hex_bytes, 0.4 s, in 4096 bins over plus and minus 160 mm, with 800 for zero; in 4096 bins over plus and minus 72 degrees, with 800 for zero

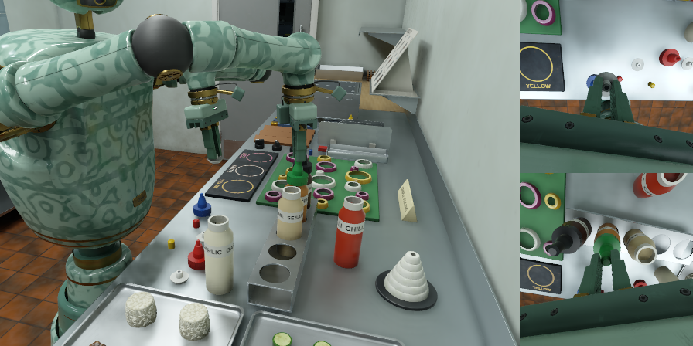R 94 294 797, 7 100 1, 17 0 -99, 15. L -102 323 872, 17 98 -9, -43 -1 -90, 13. Base. Camera 1387, 1 39 92, 100 -2 0

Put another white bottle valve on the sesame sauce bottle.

7F87FF816800800800B67800800800800800800EA9800800800
